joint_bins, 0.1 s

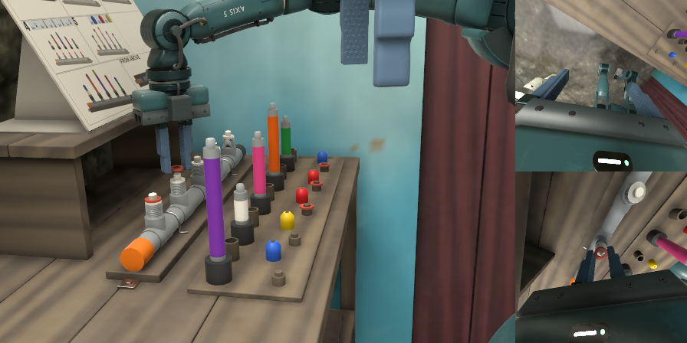R joints 102 35 -114 69 -75 78 -88, 575 -259 112, 0 0 -100, -88 -48 0, 23. L joints 128 54 -98 112 -60 102 -120, 368 224 321, 0 0 -100, 0 -100 0, 110. Torso joints 359. Base. Camera 453 629 365, -1 -96 -29, -100 2 -4

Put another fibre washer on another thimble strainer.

126 128 128 128 127 126 128 50 128 128 128 128 128 128 128 255 128 128 128 128
